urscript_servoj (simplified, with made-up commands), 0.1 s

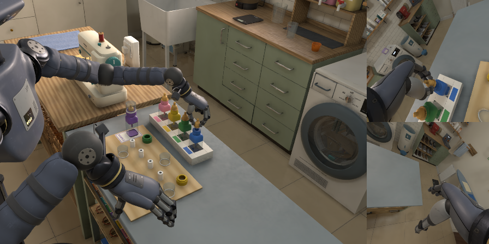R joints 41 75 -13 118 72 -90 31, 474 -385 378, 0 0 -100, 100 0 0, 96, tips 15 -12 123, 21 106 124, 4 106 125, -13 107 122, -28 104 102. L joints 51 37 -44 82 43 -69 22, 668 256 174, 0 0 -100, -99 13 0, 15, tips 15 -32 124, 24 -62 125, 6 -62 125, -10 -42 56, -22 -42 51. Torso joints 818. Base. Camera 507 -902 987, 7 82 -57, 100 -6 4
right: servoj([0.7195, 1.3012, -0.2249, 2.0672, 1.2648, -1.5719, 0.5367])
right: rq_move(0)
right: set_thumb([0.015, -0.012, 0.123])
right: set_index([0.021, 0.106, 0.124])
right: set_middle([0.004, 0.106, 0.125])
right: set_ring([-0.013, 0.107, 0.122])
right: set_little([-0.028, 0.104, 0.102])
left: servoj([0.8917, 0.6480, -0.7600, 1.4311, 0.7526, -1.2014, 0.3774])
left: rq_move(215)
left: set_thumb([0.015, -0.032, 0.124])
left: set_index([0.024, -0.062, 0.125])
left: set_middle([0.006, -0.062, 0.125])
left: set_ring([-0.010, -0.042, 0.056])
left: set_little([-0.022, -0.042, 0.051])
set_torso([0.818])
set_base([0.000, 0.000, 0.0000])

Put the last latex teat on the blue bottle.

left: servoj([0.8867, 0.6494, -0.7600, 1.4330, 0.7504, -1.1975, 0.3787])
left: rq_move(253)
left: set_thumb([0.016, -0.041, 0.121])
left: set_index([0.023, -0.057, 0.123])
left: set_middle([0.006, -0.058, 0.123])
left: set_little([-0.021, -0.041, 0.051])
